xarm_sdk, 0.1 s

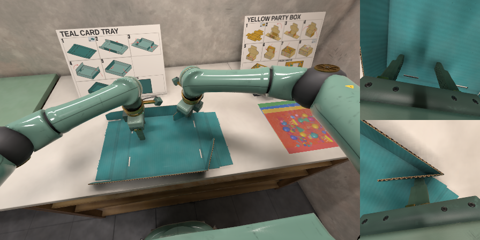R 557 -103 813, 21 -2 -98, 69 -71 16, 0. L 515 98 795, 0 0 -100, -100 0 0, 69. Base. Head -8 53. Camera 169 -10 1291, 60 -8 -80, -14 -99 0
right.set_servo_cartesian([557.5, -103.3, 812.6, 170.6, -7.7, 45.7])
right.set_gripper_position(0)
left.set_servo_cartesian([515.0, 97.8, 794.9, -180.0, -0.1, -89.9])
left.set_gripper_position(535)
base.move(0.0, 0.0, 0.0)
head.move(-7.9, 53.0)

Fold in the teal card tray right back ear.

right.set_servo_cartesian([558.9, -103.4, 812.1, 170.7, -7.6, 45.7])
left.set_servo_cartesian([514.0, 97.8, 787.5, -180.2, -0.1, -89.7])
left.set_gripper_position(538)
head.move(-8.0, 53.0)
